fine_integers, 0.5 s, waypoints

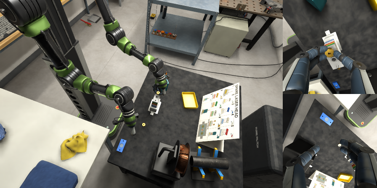R 523 -324 253, -1 0 -100, -67 74 1, 53, tips 0 -36 145, 12 34 146, -12 35 147. L 602 26 164, -2 1 -100, 87 -50 -3, 14, tips 0 17 144, 12 -14 146, -12 -15 146. Base. Camera 660 -607 1054, -16 54 -83, 94 33 4
52285,-32414,25299,11271,-29277,-107,5295,0,-3554,14522,1152,3439,14623,-1151,3461,14695,60230,2561,16427,-26968,-15653,235,1433,0,1716,14438,1152,-1393,14571,-1152,-1462,14578,0,0,0

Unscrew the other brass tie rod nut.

52296,-32408,25285,11323,-29284,-129,5314,0,-3597,14561,1152,3470,14628,-1152,3455,14701,60200,2568,16725,-27800,-14048,232,2210,0,2174,14515,1152,-1815,14605,-1152,-1904,14631,7,-16,-2
